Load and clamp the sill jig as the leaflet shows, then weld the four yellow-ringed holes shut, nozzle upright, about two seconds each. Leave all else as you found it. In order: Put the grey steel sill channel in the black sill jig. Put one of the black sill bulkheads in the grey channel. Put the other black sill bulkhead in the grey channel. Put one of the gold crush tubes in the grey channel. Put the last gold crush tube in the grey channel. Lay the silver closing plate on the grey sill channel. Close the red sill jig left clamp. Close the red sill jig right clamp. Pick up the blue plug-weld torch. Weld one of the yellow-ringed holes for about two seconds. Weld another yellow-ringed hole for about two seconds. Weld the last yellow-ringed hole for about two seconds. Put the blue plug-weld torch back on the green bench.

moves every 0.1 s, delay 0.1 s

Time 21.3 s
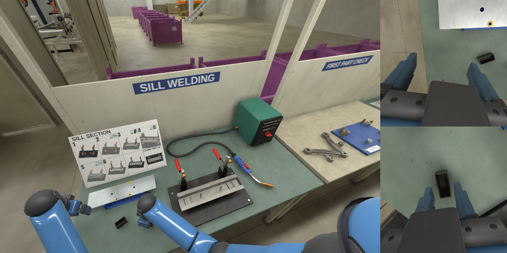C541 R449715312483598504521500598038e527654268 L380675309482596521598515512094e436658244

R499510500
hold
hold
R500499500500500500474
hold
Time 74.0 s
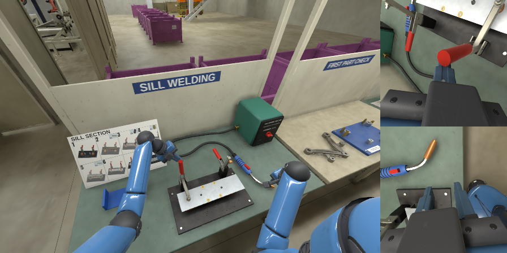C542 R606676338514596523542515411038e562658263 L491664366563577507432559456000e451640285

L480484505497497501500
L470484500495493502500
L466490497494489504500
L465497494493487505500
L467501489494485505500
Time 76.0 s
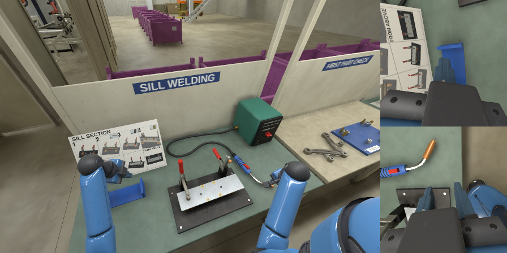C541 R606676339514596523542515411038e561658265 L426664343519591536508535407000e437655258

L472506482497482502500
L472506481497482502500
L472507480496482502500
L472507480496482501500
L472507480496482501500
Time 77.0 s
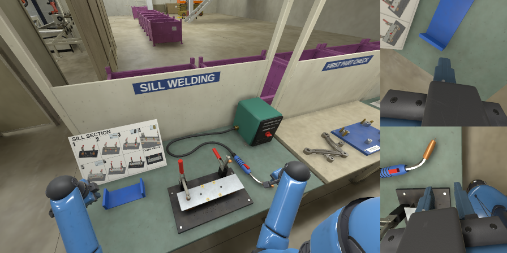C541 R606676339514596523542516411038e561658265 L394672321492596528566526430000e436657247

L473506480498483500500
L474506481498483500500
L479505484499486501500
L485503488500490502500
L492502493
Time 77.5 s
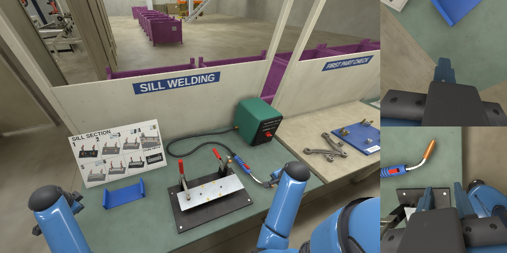C541 R606676339514596523542515411038e562658265 L381675311484596522584525451000e436658245

L498500498500498501500
hold
L500500501
R500499500 L500500500
R500494500e500495500 L500495500e500495500
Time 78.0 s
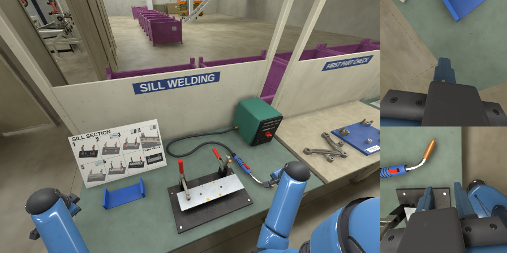C541 R606676339514596523542515411038e561658265 L380675310482596521585526454000e436658245

R500488500e500488500 L500488500e500488500
R500484500e500483499 L500483500e500483500
R500486499e500485499 L500486500e500485500
R500492499e500492499 L500492500e500492500
hold
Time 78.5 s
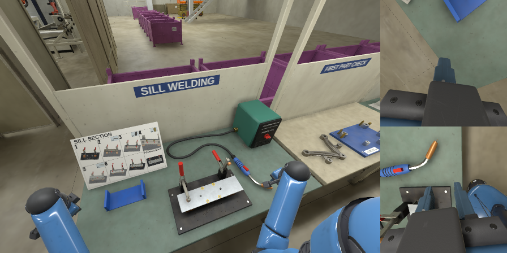C541 R606676339514596523542516411038e561658265 L380675310482596521585526454000e436658245

L500500500
L500500500
hold
hold
B500499501
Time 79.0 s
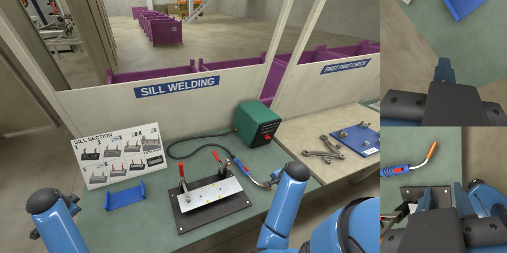C541 R606676339514596523542515411038e561658265 L380675310482596521585526454000e436658245

B498496504
B497492507
B495489511
B494486514
B492483517
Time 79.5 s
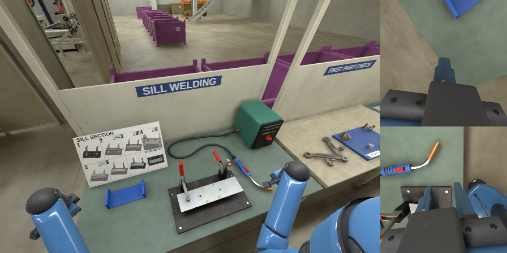C541 R606676339514596523542515411038e561658265 L380675310482596521585526454000e435658245

B492479520
B490476523
B489474526
B488471529
B488468532
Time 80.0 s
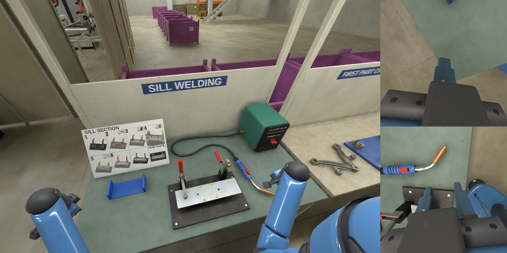C541 R606676339514596523542515411038e562658265 L380675310482596521585526454000e436658245

B486465535
B485463537
B484461538
B484459540
B483457543
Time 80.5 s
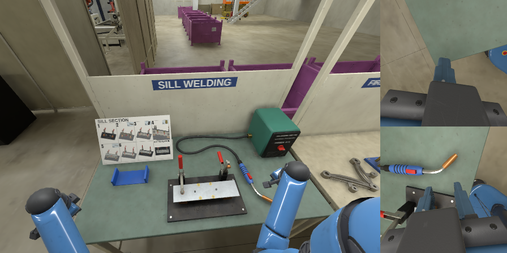C541 R606676339514596523542515411038e562658265 L380675310482596521585526454000e436658245

B483456545
B482454545
B482453546
B481452548
B481451548
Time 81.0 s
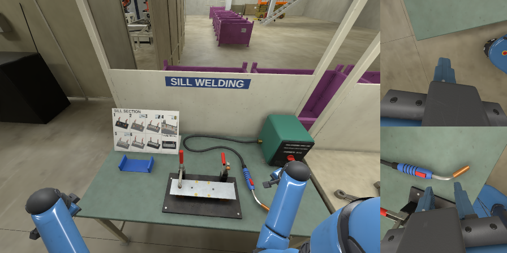C541 R606676339514596523542515411038e561658265 L380675310482596521585526454000e436658245

B481450548
B481450549
B481451550
B481451549
B481451548
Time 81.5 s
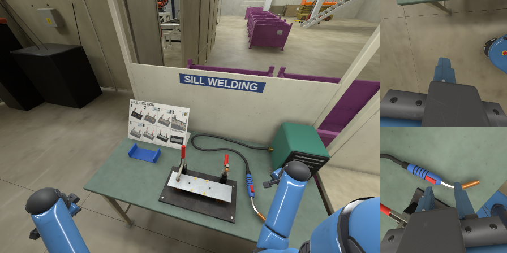C541 R606676339514596523542515411038e559658265 L380675310482596521585526454000e433658247

B481452547
B482453547
B482454546
B482455544
B483457542
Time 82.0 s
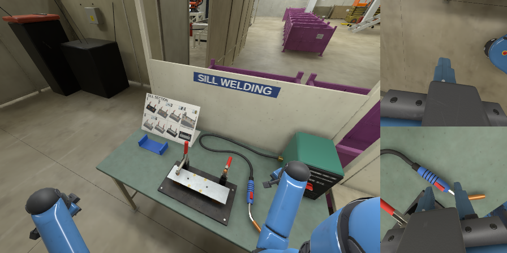C541 R606676339514596523542516411038e561658265 L380675310482596521585526454000e436658245

B484459541
B484461539
B485463537
B486465535
B487468532
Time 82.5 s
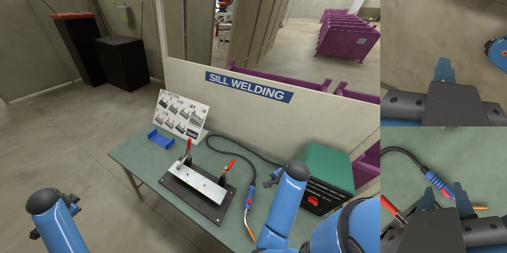C541 R606676339514596523542516411038e561658265 L380675310482596521585526454000e436658245

B488470529
B489473527
B490476524
B491479521
B493482518
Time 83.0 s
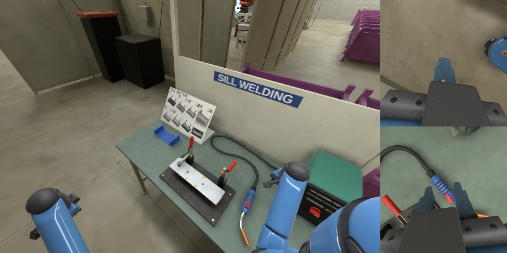C541 R606676339514596523542516411038e561658265 L380675310482596521585526454000e435658245

B494486515
B495489511
B496492508
B498495504
hold
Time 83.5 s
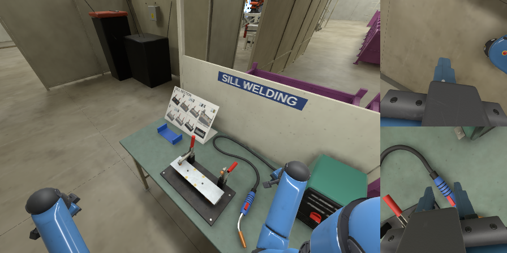C541 R606676339514596523542516411038e561658265 L380675310482596521585526454000e435658245

hold
hold
hold
hold
hold
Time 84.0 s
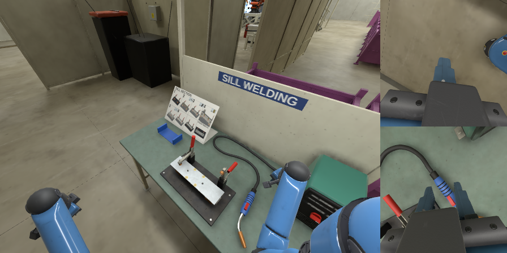C541 R606676339514596523542515411038e562658265 L380675310482596521585526454000e436658245

R492507511503498504462 L515499504501501498540
R483515525505495508500 L531500510503502496540
R476520534507493511500 L543500514504503495540
R472523540509492513500 L550500516504503494540
R470525542510492514500 L553500517505503493531
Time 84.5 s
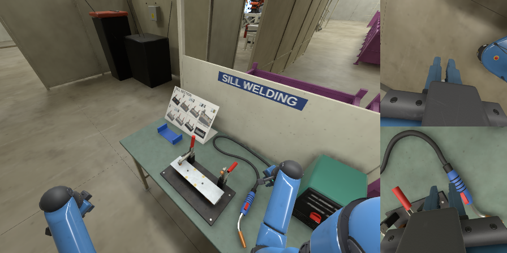C541 R594686355494593535547534419000e562658268 L400675317491596527585522452035e441659242

R469524542511492514500 L554500517505503493500
R469523542511492514500 L554500517505504493500
R470523540511492513500 L553500517505504492500
R473523537510493511500 L553499517505503492500
R476524533508495509500 L554499517505504493500
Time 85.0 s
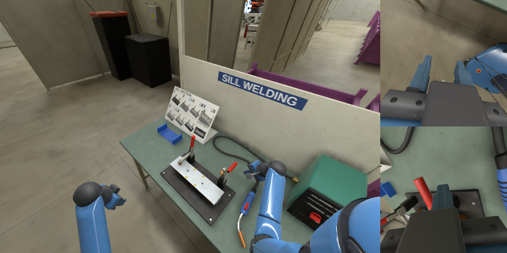C541 R580698375469582547547557432000e564656275 L427675326504593535584516449044e445659238

R481526527505497505500 L554500517506504493500
R485523520502499502500 L554500517506503492500
R489502514499498502500 L553499516505503492500
R492479510497497503500 L553498516505504493500
R494466504496497505500 L554499517506504493500
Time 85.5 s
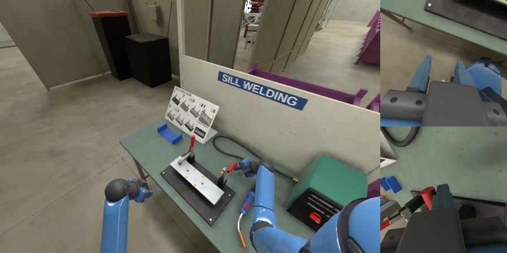C541 R572701384459580545546560435000e565653283 L459675336519588544582510444044e447659238

R493457500496496506500 L553499517506503493500
R489457497496496506500 L552499516506503493500
R485459495496497506500 L552499517505504492500
R483463493496497506500 L552499519505504492500
R482466493496497506500 L552499519505504493500
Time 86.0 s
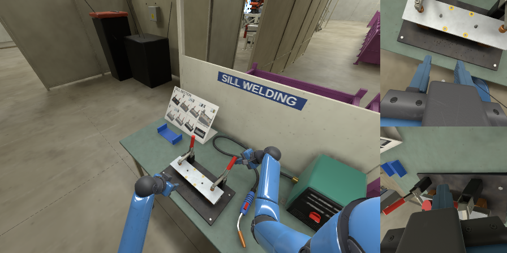C541 R567682381449579535545559433000e567651287 L486675345531580551580506440044e450659244

R481470495497498505500 L553499518506503493500
R481479493497498503500 L553499518506503493500
R487489494 L553498517506504493500
L552497516506503493500
R499499498500500501500 L553498516506503493500
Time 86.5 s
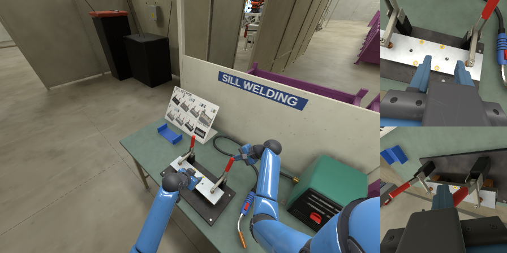C541 R560673378445578531544558432000e566651287 L516674354544570556577503436044e457657252

L553498516506503493500
R500500500 L553497517506503493500
L552498517505503493500
L548499516505503494500
L542501515504503495500
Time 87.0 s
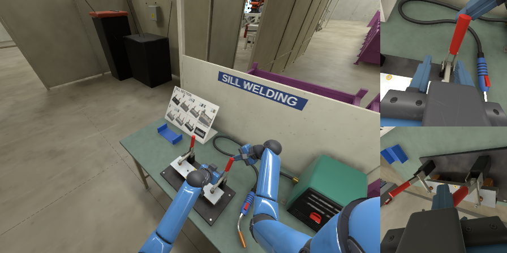C541 R560673378445577531544559432000e566651287 L544674363555559560573501432044e468652262

L532507516503502497500
L522512518
L516513517
L513512515
L507507509
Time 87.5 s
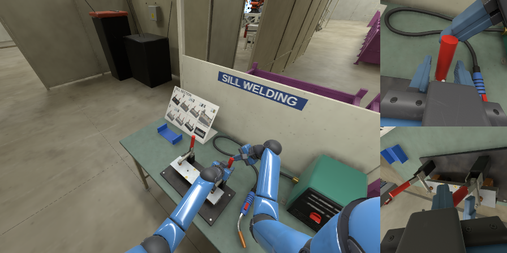C541 R560673378445577531544559432000e566651287 L557680372558556560572500431044e476645271

hold
hold
L499499500500500499460
L499500500500500499460
L500500500500500500460
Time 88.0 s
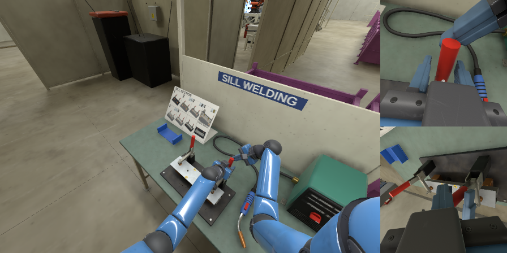C541 R560673378445577531544559432000e566651288 L557681372558555560572500431044e477644272

hold
L501499500500500500460
L500500500500500500472
hold
hold
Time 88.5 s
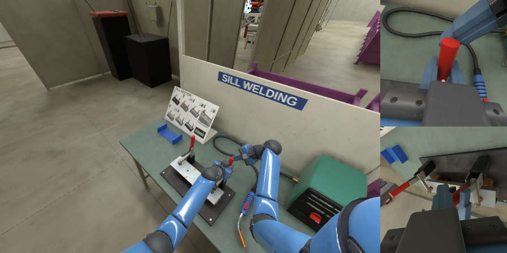C541 R560673378445577531544559432000e566651288 L557680372558555560572500431024e477644272

R499499499 L499499500
R495496496 L494494495
R490494492 L489490490
R488492490 L487487488
R487491487 L486485486
R485489484 L486484485
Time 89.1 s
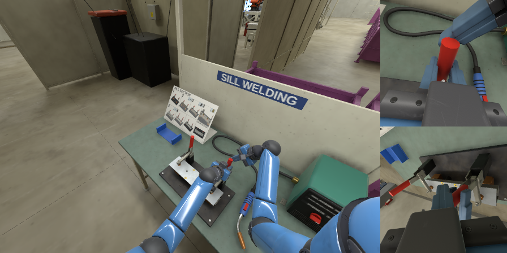C542 R556672373445578531543558431000e562652282 L553679367558556560572500431024e471647265

R483488482 L486483485
R481487480 L486483485
R480486479 L486484485
R479486478 L486484486
hold
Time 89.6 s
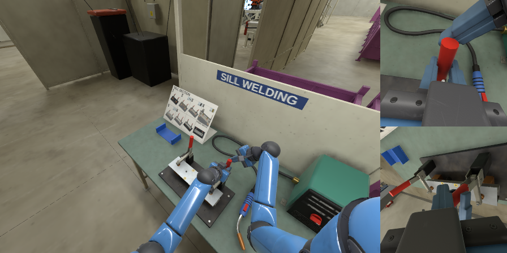C542 R554671371447578533543558431000e559653278 L551678364558556559572500430024e468649261

R484489484 L491488491
R493495493 L497493498
R493494492500499500500 L494495493501501499500
hold
hold
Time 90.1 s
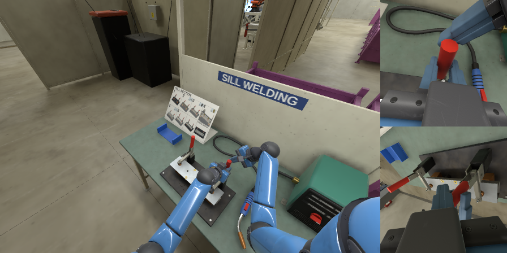C542 R554670371448578533544558432000e561654280 L551677365558556559572500430024e470649263

R492494492500499501500
hold
L494495494500500500522
hold
hold
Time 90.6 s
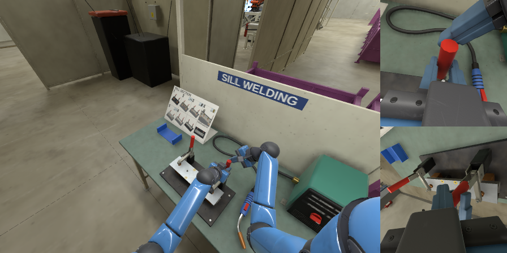C542 R554670372448578534544558432000e561654280 L551677365558556559572500430024e470649264

L495495494501500499500
hold
L496497495
R495492492 L495495494
R504485493 L488487488
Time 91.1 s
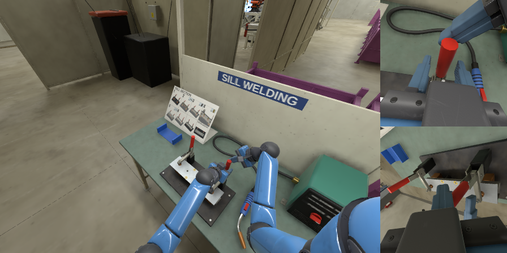C542 R555669372448578534544558432000e562654280 L550675364558556559572500430046e470650263

R513485490499497501540 L479479483500500500520
R522504482498495499540 L469476486500499500500
R527527478496493497540 L462476493500498500500
R529540478495492497540 L459478500500497501500
R529543480496492497533 L456479505499497501500
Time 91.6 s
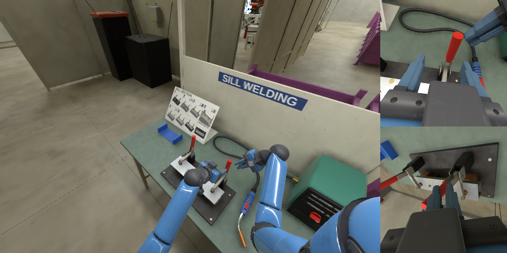C541 R568677365448581525552554434026e567654282 L534664361556556561574500432066e463654259

R528542479496492497500 L454479505499497500500
R527540477496492496500 L453477503500496500500
R526540475496492496500 L452477501500496500500
R526540475496492496500 L455478501500497500500
R526539476496492497500 L466483502500498501500
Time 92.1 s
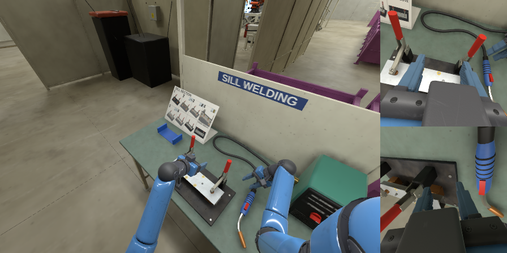C541 R583700352449586511565546440045e570654278 L509652362552556564578500437066e456656257

R525537479496493497500 L477489503499498501500
R521531484497495497500 L489494503
R515521489498496498500
R508509494
R501501498499499499500
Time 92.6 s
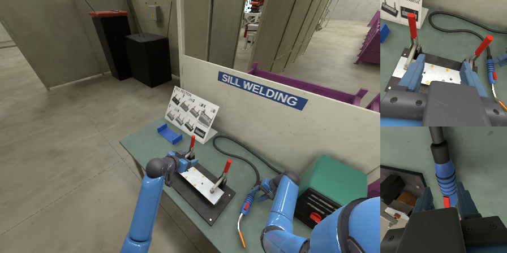C541 R592714344451587502572541444045e573653278 L502649362551557565579500438066e454655257

R499499499
hold
L500500500
hold
hold
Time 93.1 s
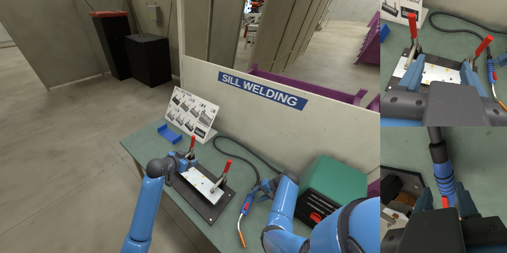C541 R592714344452588501572540444045e573653279 L502649362551557565579500438066e454655257

R500500501 L500500500
hold
hold
R498509502
R497518504501500499500
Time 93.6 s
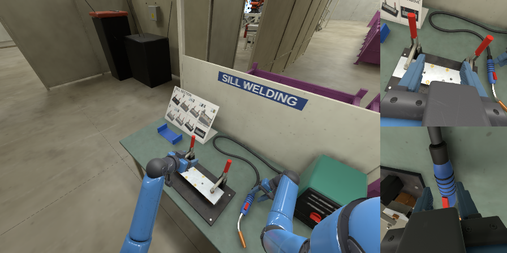C541 R592717345452588501572540444045e574653280 L502649362551557565579500438066e455655258

R496518504 L500500500
R495515503
R494513502
R494511500
R496506499
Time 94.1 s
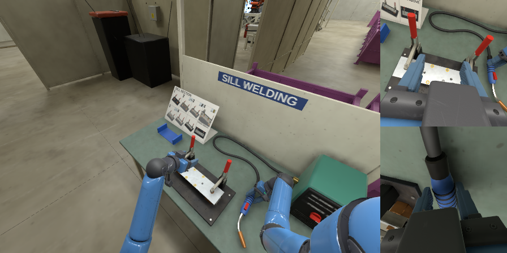C541 R589725346453588502573540444045e573652281 L502649362551557565579500438066e454655257

hold
hold
R500501500500501500477
L500500500
hold
hold
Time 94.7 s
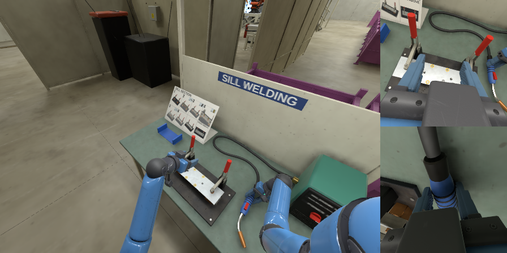C541 R589725346453588502572540444044e573653281 L502649362551557565579500438066e454655258

hold
R500500500
hold
hold
R498489500
R495478499501499501500
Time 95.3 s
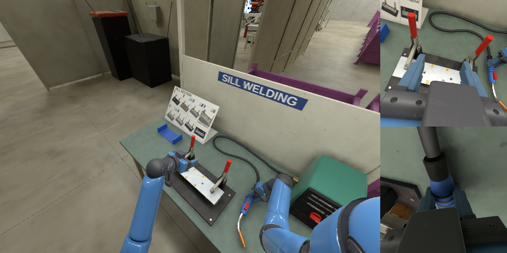C541 R588724345453588503572540444034e572653279 L502649362551557565579500438066e454655257

R489475496505499505500
R484476492509500508500
R481478489512499509500
R479479488514499510500
R478480488515499511500
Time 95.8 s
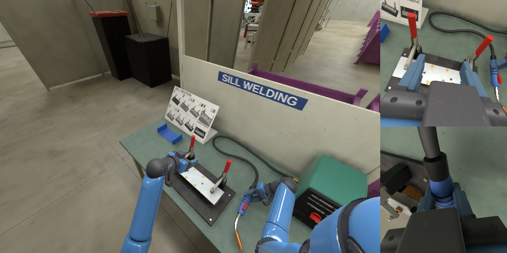C541 R580712341442580518567558454034e565657267 L502649362551557565579500438066e454655257

R479480489515499511500
R479480489514499511500
R479479489514499511500
R480475491515498510500
R482471495516497509500
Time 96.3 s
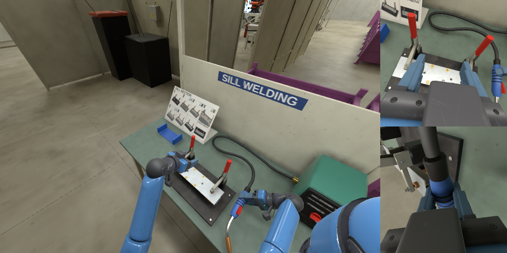C541 R568701336428560536554580475034e556659255 L502649362551557565579500438066e454655257

R485465502517497507500
R488460509517496505500
R490456513517495504500
R491453516518495504500
R489452517518495504500
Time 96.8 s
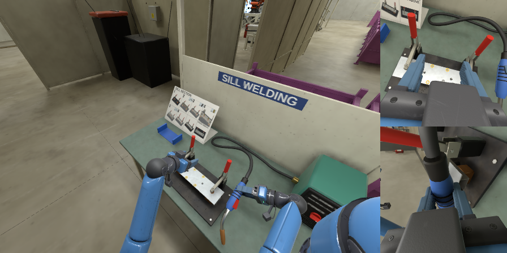C541 R561676342420538547547588509034e555659253 L502649362551557565579500438066e454655257

R486452517518494504500
R483452517517493505500
R480452518516493506500
R477454519516492507500
R476457521516491507500
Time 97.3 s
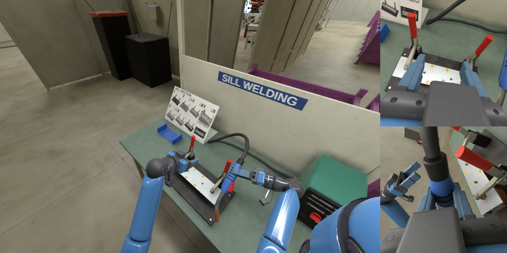C541 R551654351412518544536585538034e559659260 L502649362551557565579500438066e454655257

R474464525516491506500
R472471530515490505500
R470480534515489505500
R470487537514490505500
R472490535513491504500
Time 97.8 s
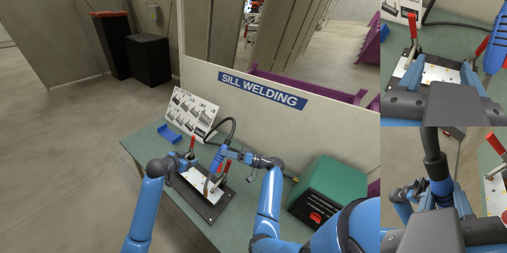C541 R535640368404499529519574564034e563655278 L502649362551557565579500438066e454655257

R475493531511491503500
R481498522509493503500
R488504514507496502500
R494509507504498501500
R497510502
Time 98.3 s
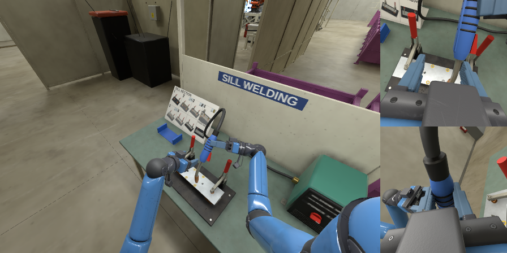C541 R526642380402493518509565575034e564650291 L502649362551557565579500438066e454655257

R499506499
hold
hold
R499498499502499501500
hold
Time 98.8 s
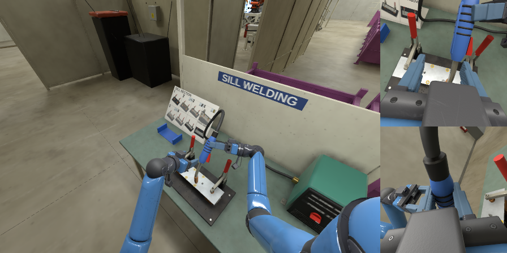C541 R526644380402493518509565575034e564649291 L502649362551557565579500438066e454655257

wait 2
R499497499502499501500
L505501499
L514505500500500499500
L523510501
L529513501500500499500
